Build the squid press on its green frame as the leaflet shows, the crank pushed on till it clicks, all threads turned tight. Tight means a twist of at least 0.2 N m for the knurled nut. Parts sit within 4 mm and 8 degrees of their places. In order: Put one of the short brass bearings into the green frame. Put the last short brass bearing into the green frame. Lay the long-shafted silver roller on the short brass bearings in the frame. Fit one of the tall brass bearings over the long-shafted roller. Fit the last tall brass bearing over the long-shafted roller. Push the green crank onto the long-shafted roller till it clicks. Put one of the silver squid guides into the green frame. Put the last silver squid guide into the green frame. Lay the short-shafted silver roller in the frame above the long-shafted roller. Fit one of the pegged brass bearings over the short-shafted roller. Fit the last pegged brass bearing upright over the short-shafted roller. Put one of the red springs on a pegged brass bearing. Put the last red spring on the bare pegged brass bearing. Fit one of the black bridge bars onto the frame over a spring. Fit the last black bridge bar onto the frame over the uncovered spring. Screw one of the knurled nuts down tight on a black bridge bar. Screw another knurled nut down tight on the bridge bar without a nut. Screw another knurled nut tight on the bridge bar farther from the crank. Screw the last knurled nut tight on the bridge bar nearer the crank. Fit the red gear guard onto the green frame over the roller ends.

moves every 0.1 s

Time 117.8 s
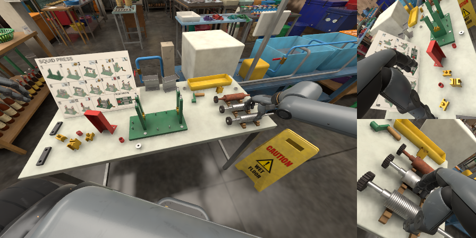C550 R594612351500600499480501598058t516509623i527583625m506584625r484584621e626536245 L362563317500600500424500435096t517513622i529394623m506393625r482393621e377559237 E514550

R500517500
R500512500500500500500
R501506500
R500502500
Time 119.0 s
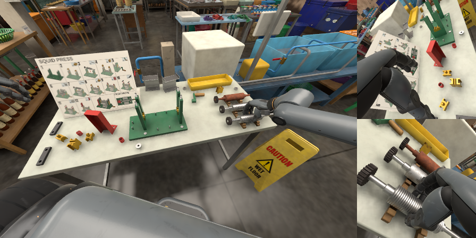C550 R594617351500600499481501598036t517519624i526572625m506572625r485571622e627539246 L362564317500600500424500435096t517513622i529394623m506393625r482393621e377559237 E514550

Rt504541484i498480493m500491496r500494498
Rt505543482i498476492m500488496
Rt505544481i498473491m500485495
hold
Rt505543481
hold
R500498500
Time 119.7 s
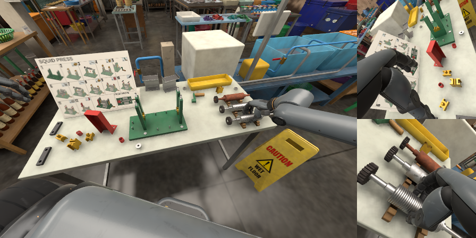C550 R594618351500600499481501598034t517522623i526572624m506572624r485572621e626539246 L362563317500600500424500435096t517513622i529394623m506393625r482393621e377560237 E514550

R500490500
R500478501
R500462501
R498450499e499479491
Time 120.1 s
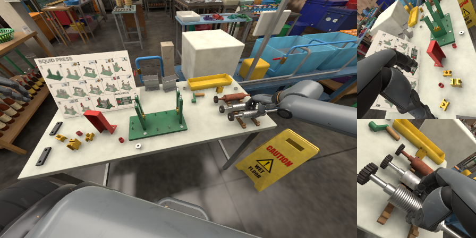C550 R594607351500600499481501598034t516522623i526572624m506572624r485572621e626536244 L362563317500600500424500435096t517513622i529394623m506393625r482393621e377559237 E514550

R489446499e498479493
R479448499e497483498
R466459499e496488504
R457468499e494491512 L499500499
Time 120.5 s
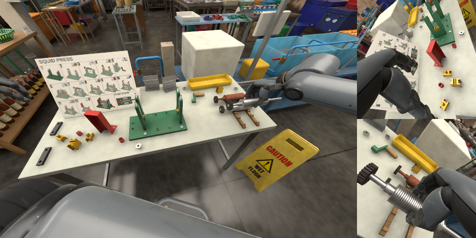C550 R586590350500600499481501598034t516522624i526572624m506572624r485572621e625529244 L362564317500600500424500435096t517513622i529394623m506393625r482393621e377560237 E514550

R452474499500499500500e493492515 L499500499
R451475498e492492518
R450475497e491492519 L500500500
R450475498e488490522
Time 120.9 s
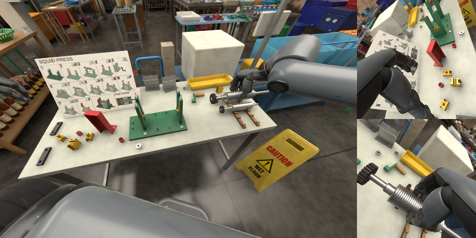C550 R562579350500600499480501598034t516522624i526572624m506572624r485572621e622526251 L362564317500600500424500435096t517513622i529394623m506393625r482393621e377559237 E514550

R451477498e486490524
R450476498e484490525
R450476498e481489526
R451476498e479488525
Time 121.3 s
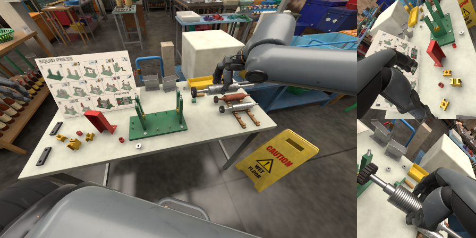C550 R544571349500600499480501598033t516522624i526572624m506572624r485572621e615521262 L362564317500600500424500435096t517513622i529394623m506393625r482393621e377560237 E514550

R450474498500499500500e476486525
R451475498e474486524
R451475498e471486523
R450476497e469486522
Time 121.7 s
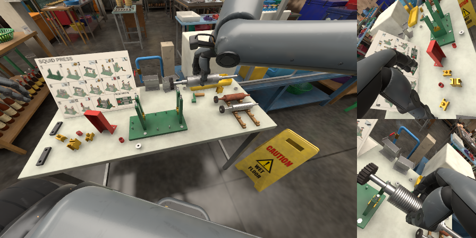C550 R522560349501600499479501598033t516522624i526572624m506572624r485572621e603515273 L362564317500600500424500435096t517513622i529394623m506393625r482393621e377559237 E514550

R451476497501499501500e467486520
R451475498e464486518
R451476498e461487517
R451477497500500500500e459487515
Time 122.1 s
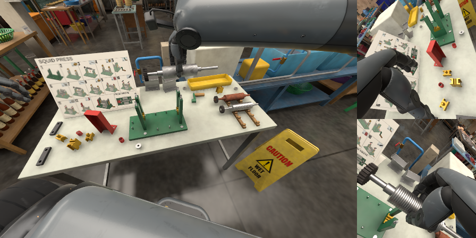C550 R498550348500600499479501598033t516522624i526572624m506572624r485572621e588510281 L362564317500600500424500435096t517513622i529394623m506393625r482393621e377560237 E514550

R450477497e457487512
R452483498e457491510
R462506498t507544481i498474492m500486496e468500509
R475530498e482509510
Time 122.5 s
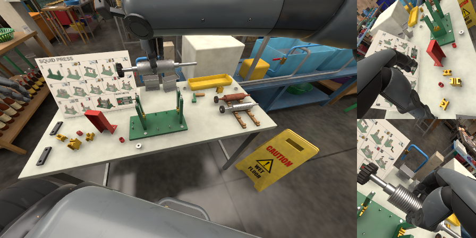C550 R480549347501600499479501598034t517522624i526572625m506572625r485572621e571507286 L362564317500600500424500435096t517513622i529394623m506393625r482393621e378559237 E514550

R490546500e495515510
R499551500e501517509
R502550499500499500500e503518508
R501548498e502520509
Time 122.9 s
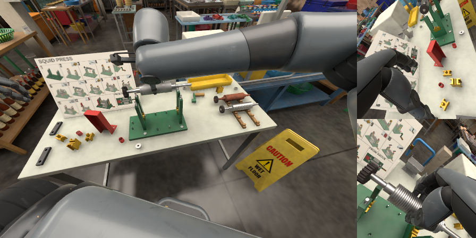C550 R478571347501600499478501598033t518522624i526572625m506572625r485571621e570514290 L362563317500600500424500435096t517513622i529394623m506393625r482393621e377559237 E514550

R500544499e500518508
R500543499e499517507
R500540499e498518507
R501539499e498519507
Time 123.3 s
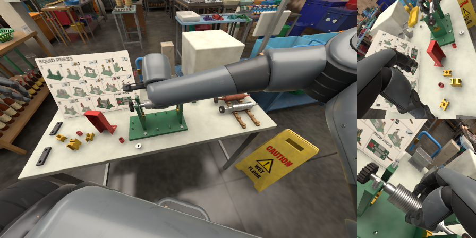C550 R478590347501600499478501598033t518522624i526572625m506572625r485571621e569522293 L362564317500600500424500435096t517513622i529394623m506393625r482393621e377560237 E514550

R500531499e497515505
R500521500e498510503
R500509499t504544480r500493498 L500499498
R500501499
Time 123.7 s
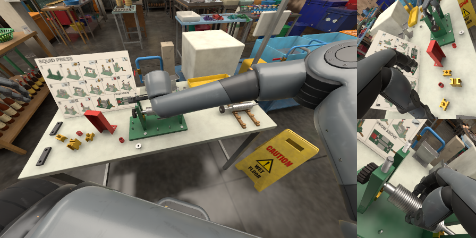C550 R478599347501600499478501597033t518522624i526572625m506572625r485571621e569527295 L362564317500600500424500435096t517513622i529394623m506393625r482393621e377560237 E514550

R501498499 L501499499
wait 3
R501497499
Rt505543481
R501497499
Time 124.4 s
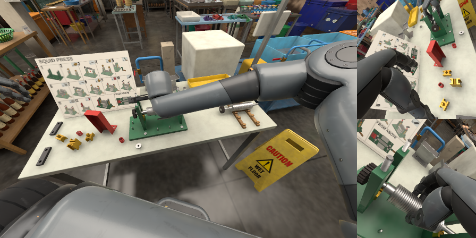C550 R478599347501600499478501598033t517522624i526572625m506572625r485571621e569527295 L362564317500600500424500435096t517513622i529394623m506393625r482393621e377560237 E514550

hold
hold
R500503500
R501508501500500499500
R501510500
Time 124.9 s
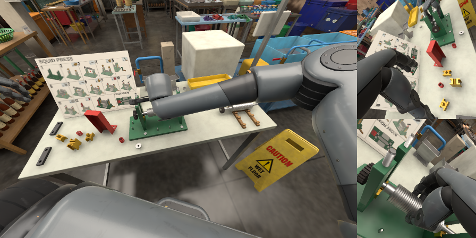C550 R479602347502600499478501598033t517522624i526572625m506572625r485571621e568528296 L362564317500600500424500435096t517513622i529394623m506393625r482393621e377560237 E514550

R500507500
R500503499
L500500499
hold
hold
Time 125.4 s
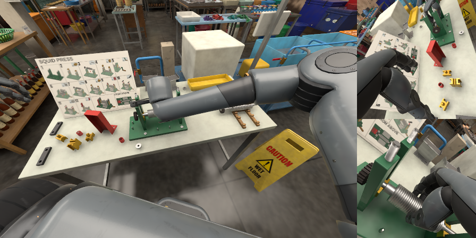C550 R479603347501600500478501597033t517522624i526572625m506572625r485571621e568530296 L362564317500600500424500435096t517513622i529394623m506393625r482393621e377560237 E514550

R500498500
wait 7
Rt505542483i498476492m500487496r500494498
R500500499t502521494i499488497m500494498r500497499
Rt500499500i500500501m500499500r500500501
Ri500501500m500501500r500501500
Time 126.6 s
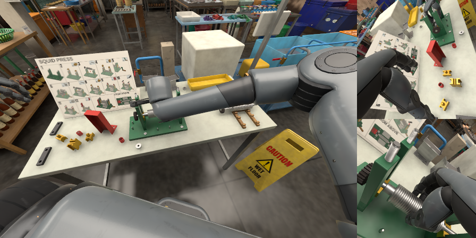C550 R479603347501600500478501598037t516520624i526573625m506573625r485572622e568530296 L362564317500600500424500435096t517513622i529394623m506393625r482393621e377560237 E514550

Rt500499500i500501500m500502500r500502500
Rt500499500i500502500m500502500r500502499
Rt500498500i500503500m500503500r500503500
Rt500491499i501509499m500508499r499508500
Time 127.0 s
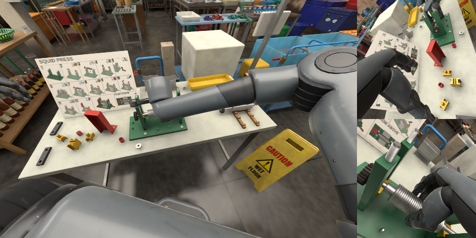C550 R479603347501600499478501598042t516518624i526576625m506576625r485575621e568530296 L362564317500600500424500435096t517513622i529394623m506393625r482393621e377560237 E514550

Rt500492500m500508500
Rt500496500i500504500m500504500
Rr500501500 Lm500501500r500501500
R501495500i500498500m500499500 L502502500500501500500t500495502i499506501m500506500r501506500
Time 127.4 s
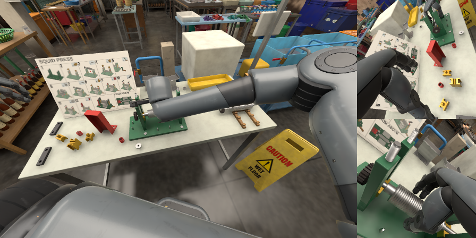C550 R479603347502600499478501598054t516512623i527582625m506582625r484581621e568530296 L362564317500600500424500435096t517513622i529394624m506394625r482394621e377560237 E514550

R500488500 L504506499500503500500t500489502i499511501m500512500r501512500
R500476500 L506509498500505500500i499512501m500512500r501512500
R500466500 L507511498500506500500t500489500i499512500m500512500r501512500
R500458499e504478493 L509514498500507500500t500490500i499512500m500512500r501512500
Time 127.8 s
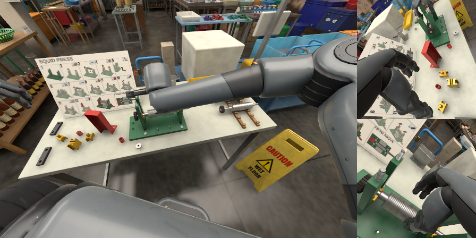C550 R479592347501600499478501598053t516512624i527580625m506581625r484581621e569526295 L365568317500600500419500441072t517499624i527411625m506409625r484409621e378561236 E514550

R500454498e503477492 L511517498500508500500t500490500i499511500m500512500r501512500
R500454499500500501500e503479492 L512519498500510500500t500489500i499511500m500512500r501512500
R500458499e502482492 L512520498500510500500t500490500i499506500m500510500r501506500
R501466500 L513520499500510500500t500491500i500505500m500505500r500505500e501502495
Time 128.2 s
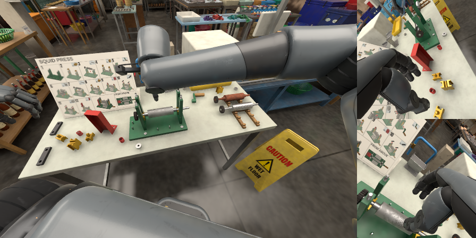C550 R478573347500600500478500598053t516512624i527580625m506581625r484581621e570516291 L370577316499600500412499453047t517486624i526422625m506423625r485422621e378565235 E514550

R500476500 L513521498500510499500t500498500i500504500r500504500e501497491
R500486500 L513521498500511499500t501483497i499513498m500506499e501497492
L513521498500511500500t500497500i500502500m500501500e501501496
R501499500 L513521498500511500500t500489498i500505499m500504499e501504498
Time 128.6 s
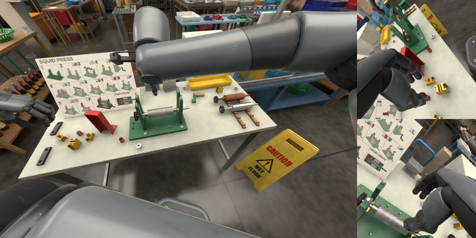C550 R478568347500600500478501598053t516512624i527580625m506581625r484581621e570514290 L375585316500600500406500466030t518476623i526431624m506427624r485425621e379564233 E514550

L512521498500510500500t499505501i500495501m500498501
L512520498500509500500
L512519498501510500500
R500500500 L510516499501509499500t500503500m500499500
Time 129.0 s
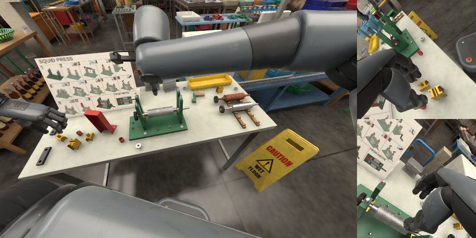C550 R479568347500600500478501598053t516512624i527580625m506581625r484581621e570514290 L381594315500600500402500482038t517480624i526426625m506425625r485425621e379567232 E514550

L508513499500507499500
L507511499500505500500
L506509499500504500500
L504505499500503500500
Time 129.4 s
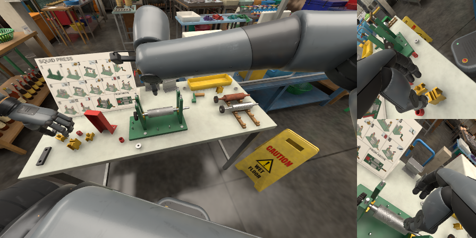C550 R479568347500600500478501598053t516512624i527580625m506581625r484581621e570514290 L383599314500600500401500490039t517481624i526426625m506425625r485425621e380568232 E514550

hold
hold
L500501500
L500507500
L499515500
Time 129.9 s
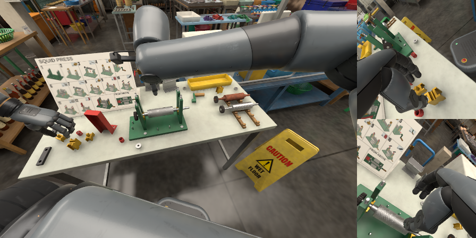C550 R479568347500600499478501598053t516512624i527580625m506581625r484581621e570514290 L383600314500600500400500490039t517481624i526426625m506425625r485425621e380569232 E514550

L498524500e502504497
L499530499e502504496
L499528499
L500522500
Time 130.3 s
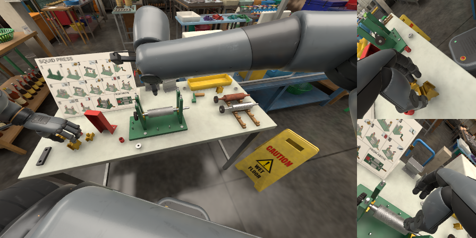C550 R479568347500600499478501598053t516512624i527580625m506581625r484581621e570514290 L383612314500600500400500490039t517481624i526426625m506425625r485425621e381571231 E514550

L500516500
L500512500
L500507500
hold
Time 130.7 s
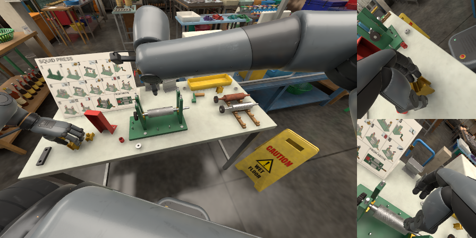C550 R479568347500600499478501598053t516512624i527580625m506581625r484581621e570514290 L383617314500600500400500490039t517481624i526426625m506425625r485425621e381572231 E514550

hold
Lt500497500i500504500m500503500r500503500
Lt500491500i499510500m500509500r501509500
Lt500496500i500502500m500503500r501507500
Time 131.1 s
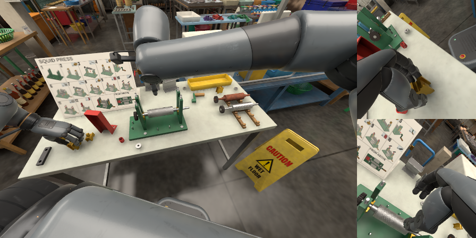C550 R479568347500600499478501598053t516512624i527580625m506581625r484581621e570514290 L383617314500600500400500490028t517476624i525432625m506431625r485431621e381572231 E514550

Lt501493499i500504499m500502499r501507500
Lt500499500i500504500m500503500r500502500
Lt500497500i499506500m500505500r500504500
Lt500497500i500502500m500505500
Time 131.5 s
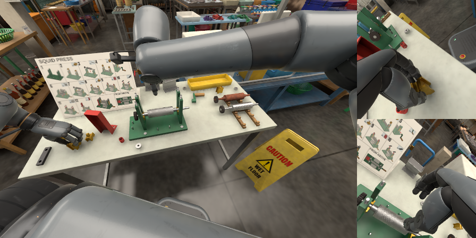C550 R479568347500600499478501598053t516512624i527580625m506581625r484581621e570514290 L383617314500600500400500490022t517473623i525435625m506434625r486436621e381572231 E514550

Lt500496500i500499499m500504499
Lt501493498i500506498m500502499r500505500
Lt501485496i499512497m500504498
Lt502479493i499516496m500506498
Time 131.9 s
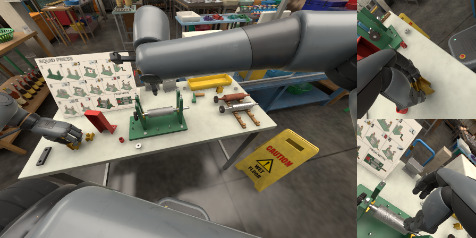C550 R479568347500600499478501598053t516512624i527580625m506581625r484581621e570514290 L383617314500600500400500490019t516471623i525437625m506435624r486441621e381572231 E514550

Li499514496m500506498
Lt503478493i499514496m500507498r500501500
Li499514495
hold
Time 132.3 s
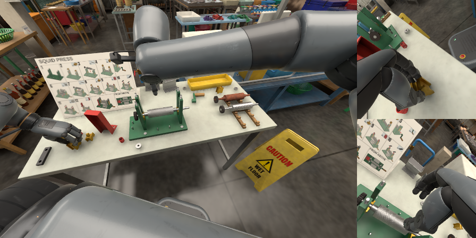C550 R479568347500600499478501598053t516512624i527580625m506581625r484581621e570514290 L383617314500600500400500490018t515471623i525437625m506435625r486442621e381572231 E514550

L501498499t504480494i499513496
L501489499t504481494i499512496
L500477500t504482495m500506498
L500462500t504484495i499511496
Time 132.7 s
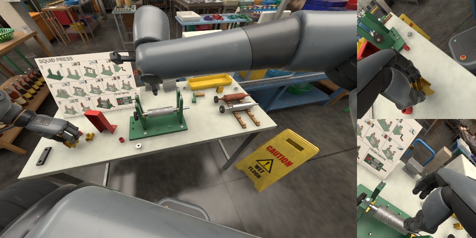C550 R479568347501600499478501598053t516512624i527580625m506581625r484581621e570514290 L383611314500600500400500490018t516471623i525437625m506435625r486442621e381572231 E514550

L501450500i499510497m500505498e495484503
L501444500t503485496
L500444500
L500445500
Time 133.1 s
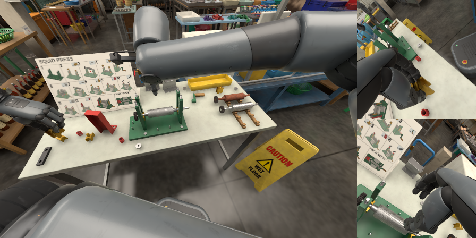C550 R479568347500600499478501598053t516512624i527580625m506581625r484581621e570514290 L383588314500600501400500490019t517471623i525437625m506436625r486442621e379566233 E514550

L500449500
L500461500e496484508
L500474500e497483503
L500486500e498487502
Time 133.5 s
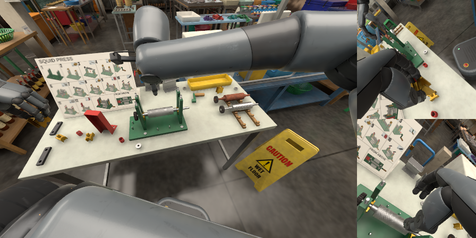C550 R479568347501600499478501598053t516512624i527580625m506581625r484581621e570514290 L383573314500600501400500490019t517471623i525437625m506436625r486442621e377559237 E514550

hold
L500499500500499501500
hold
L501500499500500500500
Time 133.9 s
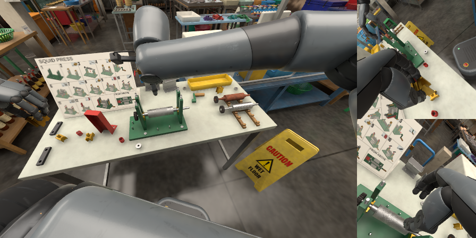C550 R479568347501600499478501598053t516512624i527580625m506581625r484581621e570514290 L383572314500600500401500490019t517471623i525437625m506436625r486442621e377558237 E514550

B500500499
B500500489
L500499500 B500500471
R502500500 L501499501 B500500452
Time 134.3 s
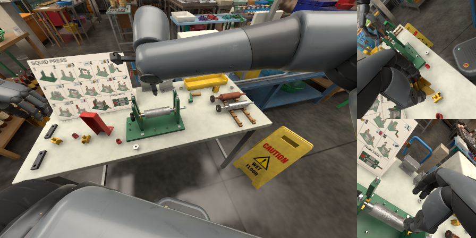C550 R479568347501600500478501598053t516512624i527580625m506581625r484581621e570514292 L383573314500600500401500490019t517471623i525437625m506436625r486442621e377558235 E514550

L503498502 B500500442
B500500445
R501500500 B500500456
B499500474
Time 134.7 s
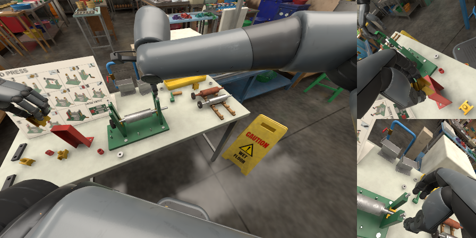C550 R479568347500600499478501598053t516512624i527580625m506581625r484581621e569514291 L383572314500600500401500490019t517471623i525437625m506436625r486442621e376558235 E514550

L498500498
R497499498 L498500497
hold
hold
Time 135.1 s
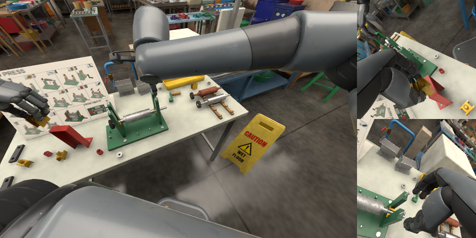C550 R478568347501600500478501598053t516512624i527580625m506581625r484581621e570514290 L383573314500600500401500490019t517471623i525437625m506436625r486442621e377558237 E514550

hold
hold
hold
hold
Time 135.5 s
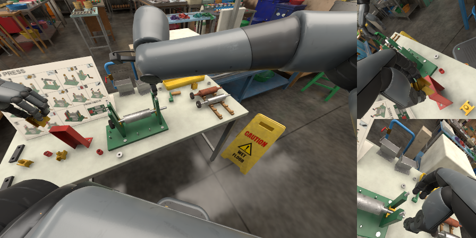C550 R478568347501600499478501598053t516512624i527580625m506581625r484581621e570514290 L383572314500600500401500490019t517471623i525437625m506436625r486442621e377558237 E514550

L508496503500499500500
L518491506500497500500
L531487511500494500500
L541485515500492500500
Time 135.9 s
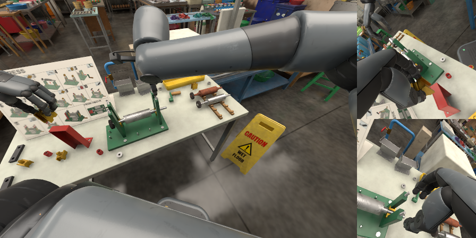C550 R478568347501600499478501598053t516512624i527580625m506581625r484581621e570514290 L392569318500600500401500484019t517471623i525437625m506436625r486442621e377558238 E514550

L546484517500492500500e498491506
L548484517500491499500e498489508
L548484517500491499500e499487513
L548483518501491499500e499485514
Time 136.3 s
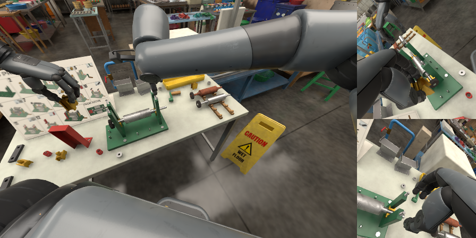C550 R478567347500600500478501598053t516512624i527580625m506581625r484581621e570514290 L412562325500600500404500471019t517471623i525437625m506436625r486442621e376553242 E514550

L548485518501491500500
L548489517500491500500
L540505514500492499500
L528522510501495499500
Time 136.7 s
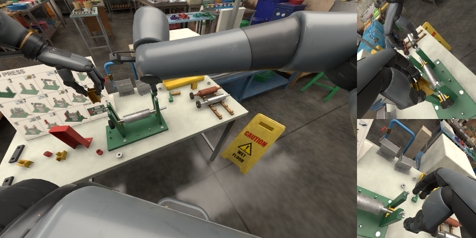C550 R478568347500600499478501598053t516512624i527580625m506581625r484581621e570514290 L431562332500600500408500460019t517471623i525437625m506436625r486442621e376546249 E514550

L514527505501497499500
L504522502
L500511500
hold
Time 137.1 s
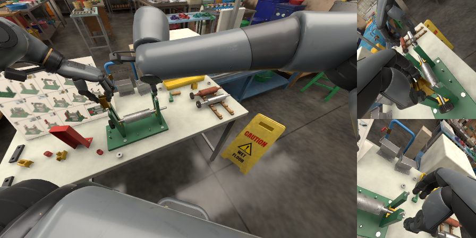C550 R478568347501600499478501598053t516512624i527580625m506581625r484581621e570514290 L433569333501600500409501458019t517471623i525437625m506436625r486442621e376548248 E514550

hold
hold
hold
L501503500500499499500e500498496
L501506500
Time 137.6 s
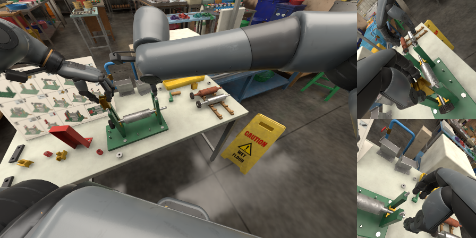C550 R478568347501600499478501598053t516512624i527580625m506581625r484581621e570514290 L433570333502600500409502458019t517471623i525437625m506436625r486442621e376547247 E514550

L501507499499499499500
L500506499
L500505500
L500504500e500504500
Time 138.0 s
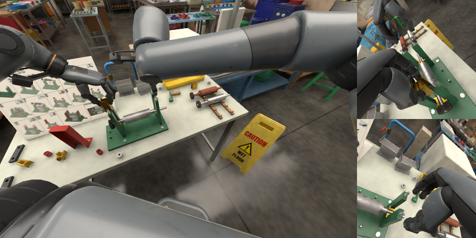C550 R478568347500600499478501598053t516512624i527580625m506581625r484581621e570514290 L433573333502600500410502457019t517471623i525437625m506436625r486442621e376548246 E514550

Le499506501
hold
hold
hold
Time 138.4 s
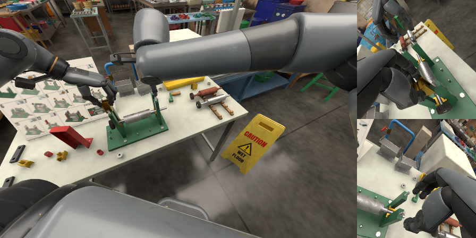C550 R478569347500600499478501598053t516512624i527580625m506581625r484581621e570514290 L433574333502600500410502457019t517471623i525437625m506436625r486442621e376550246 E514550

L501507500
L501517500
L500528500
L500535499
